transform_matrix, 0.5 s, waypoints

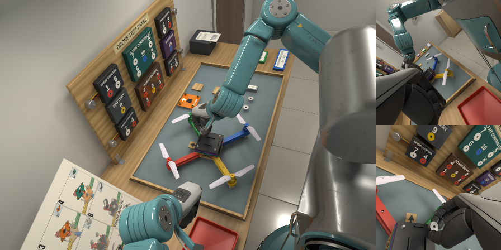R 521 -111 99, -1 -1 -100, 90 -43 0, 13, tips 14 32 124, 24 62 125, 6 59 124. L 397 194 182, 0 0 -100, -8 100 0, 0, tips 21 -44 80, 17 -47 124, 6 -43 74. Base. Camera 234 378 778, 38 -54 -75, -88 -47 -11
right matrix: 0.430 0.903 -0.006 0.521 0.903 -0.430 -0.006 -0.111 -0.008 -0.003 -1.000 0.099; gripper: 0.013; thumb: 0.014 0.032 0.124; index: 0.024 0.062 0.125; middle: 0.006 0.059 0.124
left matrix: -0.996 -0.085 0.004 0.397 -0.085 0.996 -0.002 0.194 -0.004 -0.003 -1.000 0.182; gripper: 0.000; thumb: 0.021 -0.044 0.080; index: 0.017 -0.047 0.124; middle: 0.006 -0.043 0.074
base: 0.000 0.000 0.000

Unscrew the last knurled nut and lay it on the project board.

right matrix: -0.562 0.827 -0.003 0.519 0.827 0.562 -0.006 -0.112 -0.003 -0.005 -1.000 0.100; gripper: 0.000; thumb: 0.014 0.043 0.121; index: 0.023 0.055 0.123; middle: 0.006 0.055 0.123
left matrix: -0.996 -0.083 0.005 0.396 -0.083 0.997 -0.003 0.194 -0.005 -0.003 -1.000 0.182; thumb: 0.022 -0.044 0.080; index: 0.017 -0.048 0.125
